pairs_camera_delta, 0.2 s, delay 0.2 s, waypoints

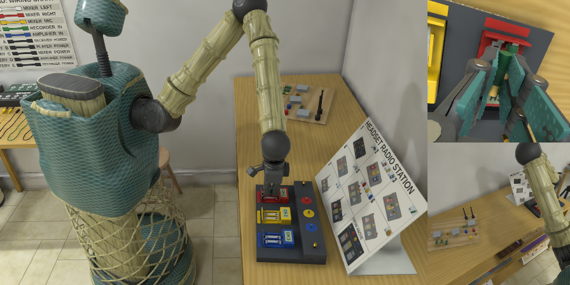R 195 156 1208, 7 64 76, 8 -77 64, 13. Base. Camera 901, -5 -82 -57

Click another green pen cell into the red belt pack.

position x=-1 y=+4 z=+3 rotation rx=+0.1 ry=+0.0 rz=+0.0 grip=-5
